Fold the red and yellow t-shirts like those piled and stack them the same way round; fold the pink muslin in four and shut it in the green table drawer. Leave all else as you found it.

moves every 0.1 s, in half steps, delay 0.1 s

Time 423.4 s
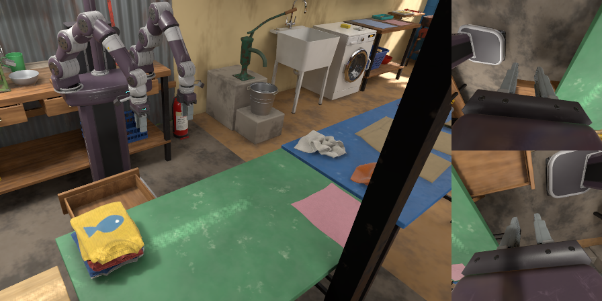C533 R417677561500600500440500580032e371575587 L464678594500600500559500419036e432569630

B509503500
B519507500
B528511500
R505502495 B536514499
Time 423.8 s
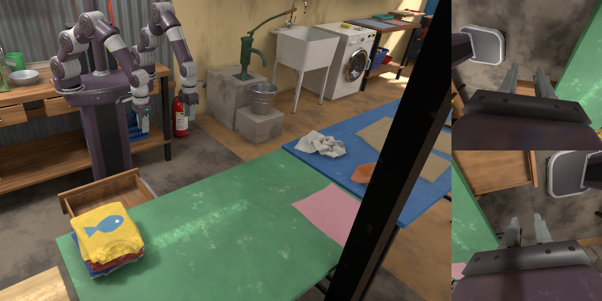C533 R422677558501600500440500580032e375575584 L468677591501600500559500419036e436569628

B544517499
B551519500
B555521500
B559523499
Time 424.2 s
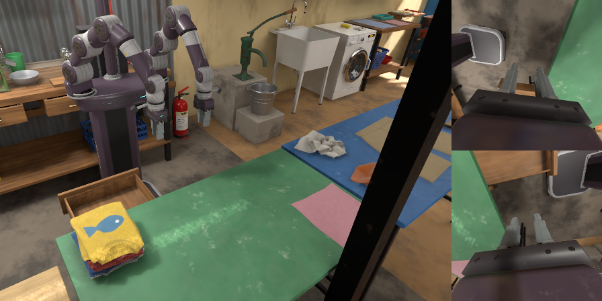C533 R441677545500600500440500580032e392575573 L487678579500600500559500419036e453569617

B560523499
B560523499
B559522499
B556521500
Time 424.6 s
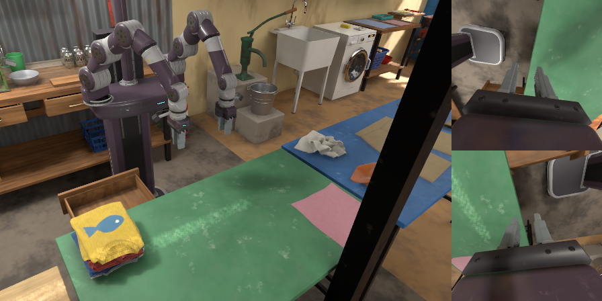C533 R464677530500600500441500581032e416575558 L511678563500600500559500419036e477569602

B551520500
R497498503 B545517499
L497496503498500500500 B537514499
B529511500
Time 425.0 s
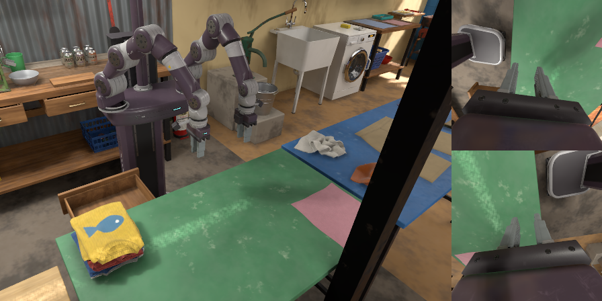C533 R484677517500600500441500581032e436575545 L531678550500600500559500419036e497569588

B520508500
B510504500
B504503500
B507508500
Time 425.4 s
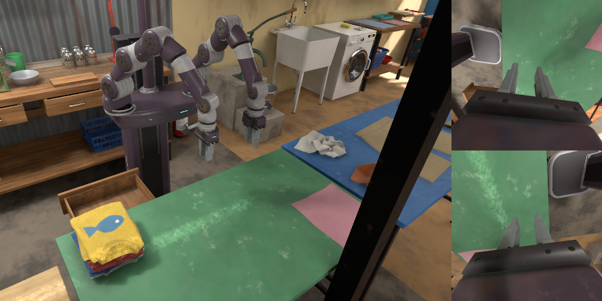C533 R491677513500600500441500581032e444575540 L538678546500600500559500419036e505569583

B515516500
B523524500
B529530500
L506502501 B535536501
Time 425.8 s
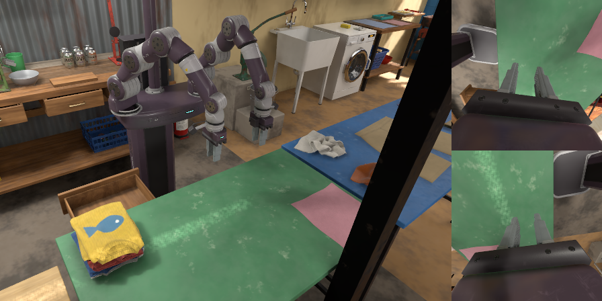C533 R501677512500600500441500581032e454575538 L548677545500600500559500419036e515569582

B540541501
B543544500
B544546500
B545547500
